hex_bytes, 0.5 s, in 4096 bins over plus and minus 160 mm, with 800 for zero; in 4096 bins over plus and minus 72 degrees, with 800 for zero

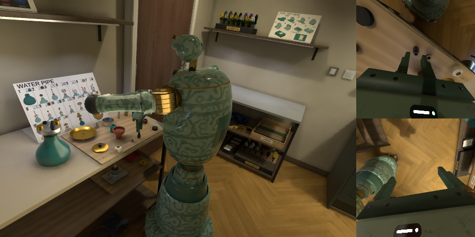R 327 542 1560, 0 100 0, 54 0 84, 110. L -156 640 1090, 0 100 0, -23 0 -97, 29. Base. Camera 716, 6 44 89, 99 -13 0

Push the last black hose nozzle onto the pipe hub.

80080080080080080000080480A952800800800BC1800800800
